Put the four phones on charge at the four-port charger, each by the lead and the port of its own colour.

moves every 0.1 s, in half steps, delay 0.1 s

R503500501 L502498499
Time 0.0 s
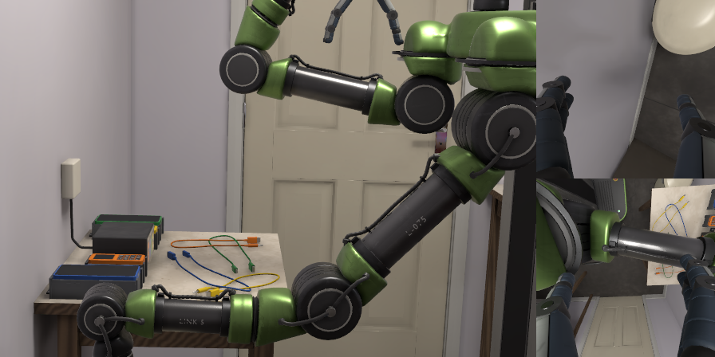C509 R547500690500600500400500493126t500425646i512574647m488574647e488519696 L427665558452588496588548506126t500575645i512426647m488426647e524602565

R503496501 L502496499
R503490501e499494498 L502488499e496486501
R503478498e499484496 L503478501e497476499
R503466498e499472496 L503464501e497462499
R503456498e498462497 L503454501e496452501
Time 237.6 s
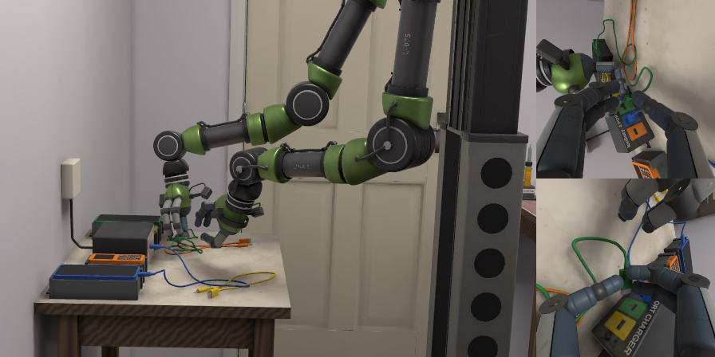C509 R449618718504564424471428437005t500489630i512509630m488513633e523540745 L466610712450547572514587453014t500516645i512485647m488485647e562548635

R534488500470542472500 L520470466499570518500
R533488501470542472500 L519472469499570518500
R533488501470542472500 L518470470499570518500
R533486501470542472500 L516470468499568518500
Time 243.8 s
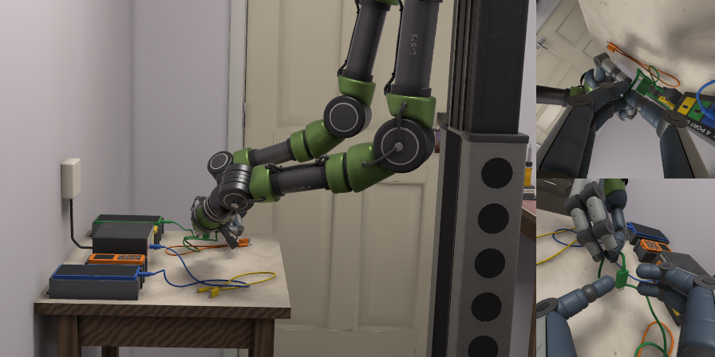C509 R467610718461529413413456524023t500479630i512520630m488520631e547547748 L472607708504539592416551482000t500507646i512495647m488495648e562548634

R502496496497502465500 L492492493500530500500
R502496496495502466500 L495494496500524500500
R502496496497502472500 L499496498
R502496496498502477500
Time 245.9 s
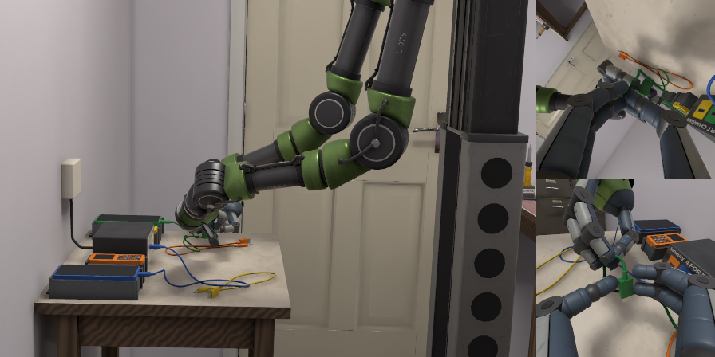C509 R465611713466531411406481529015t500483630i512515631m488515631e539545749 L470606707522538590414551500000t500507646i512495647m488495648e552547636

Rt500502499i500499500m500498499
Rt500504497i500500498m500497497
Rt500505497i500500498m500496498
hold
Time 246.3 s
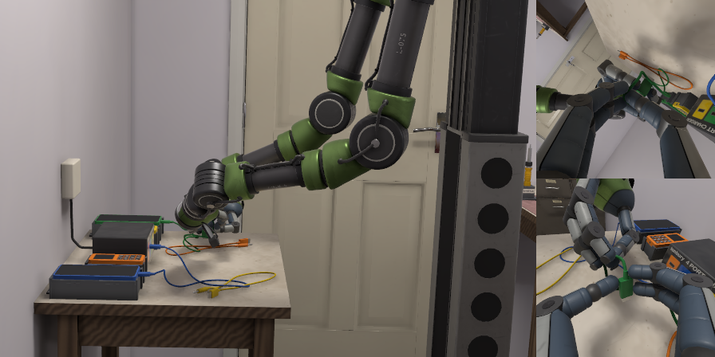C509 R465611713466531411406481529012t500484630i512512631m488515631e539545749 L470606707522538590414551500000t500507646i512495647m488495648e552547636

Rm500495498
Rt500504499i500499500
hold
hold
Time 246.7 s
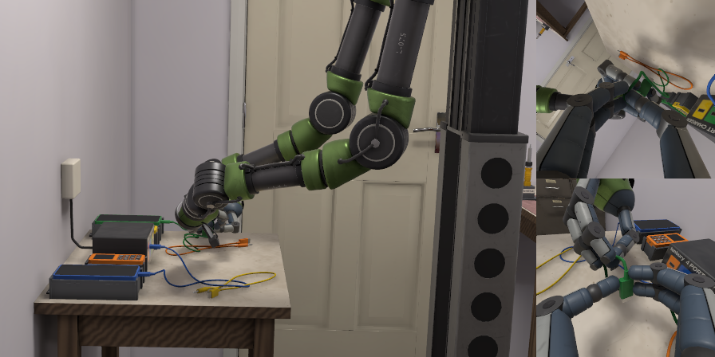C509 R465611713466531411406481529011t500485629i512512629m488515631e539545749 L470606707522538590414551500000t500507646i512495647m488495648e552547636

Lt500494497i500505498m500505497
Lt500499498i500500499m500500498
Lt500505499i500494499m500494499
Lt500506500i500492500m500492500
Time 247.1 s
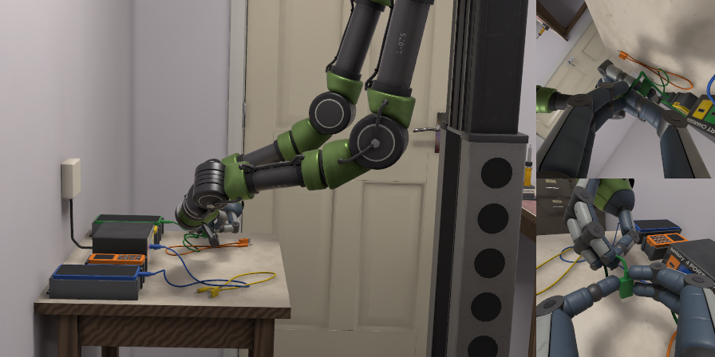C509 R465611713466531411406481529011t500485629i512511630m488515631e539545749 L470606707522538590414551500000t500508646i512495647m488495647e552547636

Lt500507500i500492500m500491500
Lt500504500m500495500
Lt500501500i500498500m500498500
hold
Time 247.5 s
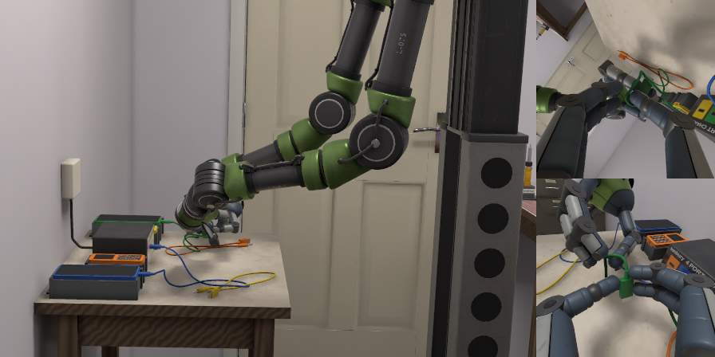C509 R465611713466531411406481529011t500485629i512512630m488515630e539545749 L470606707522538590414551500010t500514645i512487646m488487647e552547636

L500498497
L500496493
L497494485t500503500i500497500m500497500
L495492479
L492488469t500503500
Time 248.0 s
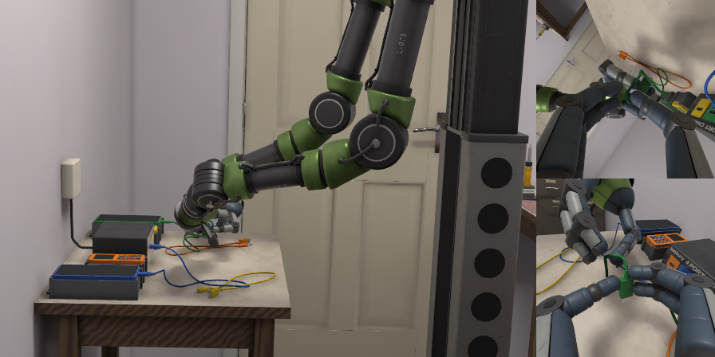C509 R465611713466531411406481529011t500485629i512512630m488515630e539545749 L469605706522538590414551500013t500515646i512485646m488486647e552547636

L491484460
R500498500502496503500 L491484457499496498500
R496496501510488510500 L497490465496488495500
R488498504517476520500 L506498471493474488500
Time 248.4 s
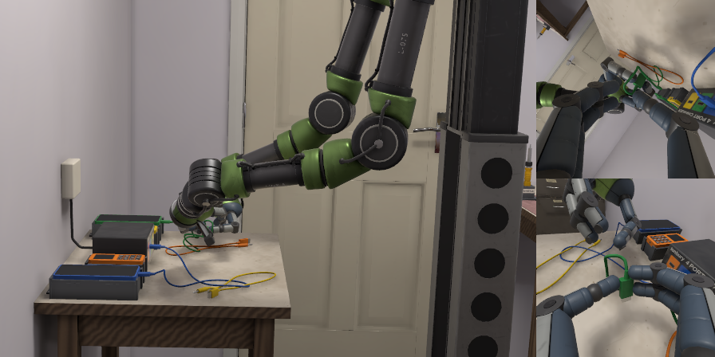C509 R465611713467531411406480528011t500485629i512512630m488515630e539545749 L467603700521539590414551498017t500518646i512484646m488484647e552547635

R479500505525462531500 L513502471490460483500
R476506508530454538500 L516504468488450477500
R471508508533450542500 L518506467487446475500
R473510507535450541500 L517506465487444475500
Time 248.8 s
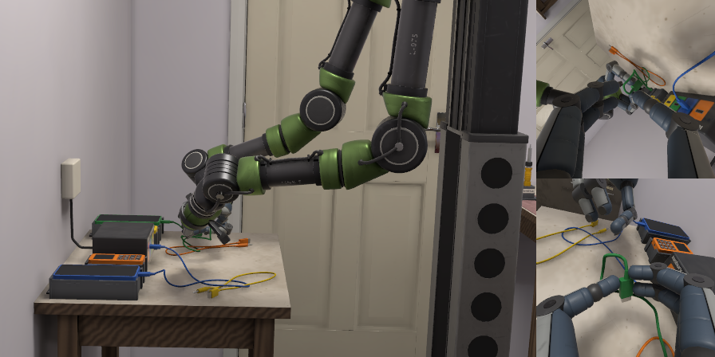C509 R462612714480539410408461503011t500485629i512512630m488515630e533543749 L469604695505543590423559476017t500518646i512484646m488484647e561548634

R472510506535448541500 L517506465487444475500
R472510506535448541500 L517506465487444475500
R472510506536448543500 L517504465487444475500
R475512506536450543500 L515504467486444473500
